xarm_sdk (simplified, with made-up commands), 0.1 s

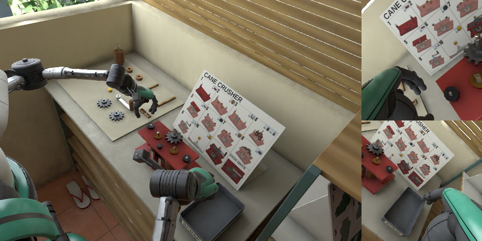R 432 -288 263, 0 1 -100, 98 18 0, 96, tips 15 -12 123, 23 106 124, 6 106 125, -10 40 66, -21 39 60. L 580 141 158, -1 0 -100, -100 4 1, 44, tips 15 -17 124, 24 -77 125, 7 -76 126, -10 -40 66, -21 -39 60. Base. Camera 159 -502 846, 51 52 -68, 77 -63 9
right.set_servo_cartesian([431.9, -288.3, 263.3, -179.8, -0.4, 100.3])
right.set_gripper_position(850)
right.move_thumb(15.0, -12.3, 123.0)
right.move_index(23.2, 105.5, 124.3)
right.move_middle(5.9, 106.1, 125.3)
right.move_ring(-9.8, 40.0, 66.3)
right.move_little(-21.5, 39.1, 59.7)
left.set_servo_cartesian([580.2, 140.6, 158.0, 179.3, 0.1, -92.1])
left.set_gripper_position(390)
left.move_thumb(14.5, -17.4, 123.8)
left.move_index(23.7, -76.7, 125.2)
left.move_middle(6.6, -76.2, 125.5)
left.move_ring(-9.8, -40.0, 66.2)
left.move_little(-21.5, -39.4, 59.6)
base.move(0.0, 0.0, 0.0)

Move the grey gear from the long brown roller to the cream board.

right.move_thumb(14.9, -11.9, 123.1)
right.move_index(23.1, 105.6, 124.3)
right.move_middle(5.9, 106.2, 125.3)
right.move_ring(-9.8, 40.0, 66.1)
right.move_little(-21.3, 39.1, 59.6)
left.set_servo_cartesian([590.6, 90.8, 179.6, 179.5, 0.2, -96.3])
left.set_gripper_position(389)
left.move_thumb(14.6, -17.9, 123.8)
left.move_index(23.7, -76.5, 125.1)
left.move_middle(6.6, -76.2, 125.6)
left.move_ring(-9.8, -40.2, 65.9)
left.move_little(-21.3, -39.4, 59.5)
